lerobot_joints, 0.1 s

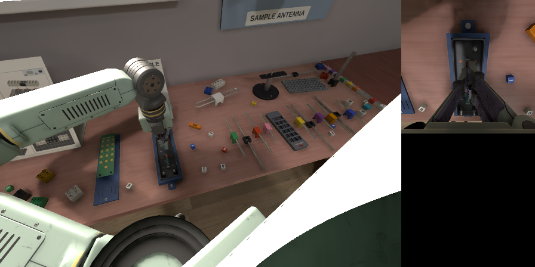R joints -45 105 82 129 73 86 -65, 562 -139 35, 0 -1 -100, -34 -94 0, 0. Torso joints 532. Base. Camera 217 -44 496, 51 -37 -78, -58 -81 0
{"j1.pos": -44.7, "j2.pos": 105.4, "j3.pos": 81.6, "j4.pos": 128.9, "j5.pos": 72.8, "j6.pos": 86.4, "j7.pos": -64.9, "grip.pos": 0, "t1.pos": 531.7, "forward.pos": 0.0, "left.pos": 0.0, "turn_left.pos": 0.0}

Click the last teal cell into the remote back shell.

{"j1.pos": -44.9, "j2.pos": 106.2, "j3.pos": 80.0, "j4.pos": 128.4, "j5.pos": 71.3, "j6.pos": 87.2, "j7.pos": -64.6, "grip.pos": 0, "t1.pos": 531.4, "forward.pos": 0.0, "left.pos": 0.1, "turn_left.pos": 0.0}
